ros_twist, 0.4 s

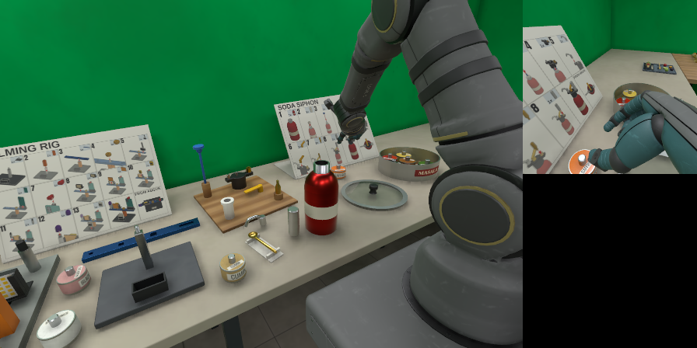R 556 -234 164, 69 -5 -72, -6 -100 1, 17, tips 12 19 104, 13 59 105, 6 37 62. Base. Camera -58 337 415, 84 -36 -40, -42 -90 -8

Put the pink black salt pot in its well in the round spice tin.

twist: {linear: {x: 0.027, y: 0.237, z: 0.000}, angular: {x: 0.00, y: 0.05, z: 0.55}}
gripper: {position: 0.017}
thumb: {thumb_x: 0.000, thumb_y: 0.000, thumb_z: 0.000}
index: {index_x: 0.000, index_y: 0.000, index_z: 0.000}
middle: {middle_x: 0.000, middle_y: 0.000, middle_z: 0.000}
cmd_vel: {linear: {x: 0.000, y: 0.000}, angular: {z: 0.000}}
